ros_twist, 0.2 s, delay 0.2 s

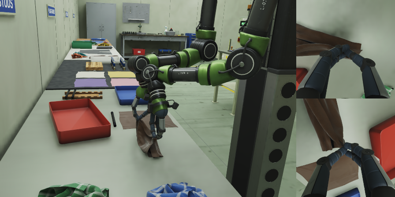R 405 -130 907, 26 -3 -97, 96 -10 26, 0, tips 0 -5 146, 12 5 147, -12 5 147. L 359 33 889, 0 -1 -100, -16 99 -1, 0, tips 0 5 145, 12 1 146, -12 -5 147. Base. Camera 609 937 1316, -21 -93 -29, -98 21 4

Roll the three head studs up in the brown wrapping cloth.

right_twist: {linear: {x: 0.000, y: 0.000, z: 0.000}, angular: {x: 0.00, y: 0.00, z: 0.00}}
right_gripper: {position: 0.001}
right_thumb: {thumb_x: 0.000, thumb_y: 0.000, thumb_z: 0.000}
right_index: {index_x: 0.000, index_y: 0.000, index_z: 0.000}
right_middle: {middle_x: 0.000, middle_y: 0.000, middle_z: 0.000}
left_twist: {linear: {x: 0.095, y: 0.025, z: 0.012}, angular: {x: 0.00, y: 0.00, z: 0.00}}
left_gripper: {position: 0.000}
left_thumb: {thumb_x: 0.000, thumb_y: 0.000, thumb_z: 0.000}
left_index: {index_x: 0.000, index_y: 0.000, index_z: 0.000}
left_middle: {middle_x: 0.000, middle_y: 0.000, middle_z: 0.000}
cmd_vel: {linear: {x: 0.000, y: 0.000}, angular: {z: 0.00}}
